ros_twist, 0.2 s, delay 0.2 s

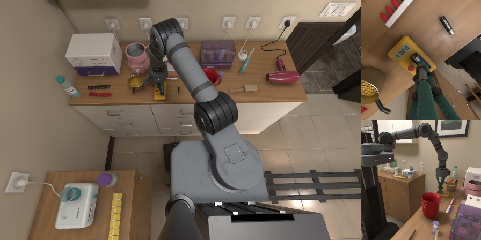R 578 275 54, 1 1 -100, 0 -100 -1, 2. Base. Camera -2 167 903, 40 -1 -92, -2 -100 0

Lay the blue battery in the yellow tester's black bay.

twist: {linear: {x: 0.011, y: 0.027, z: 0.053}, angular: {x: 0.06, y: -0.10, z: -0.17}}
gripper: {position: 0.000}
cmd_vel: {linear: {x: 0.000, y: 0.000}, angular: {z: 0.00}}
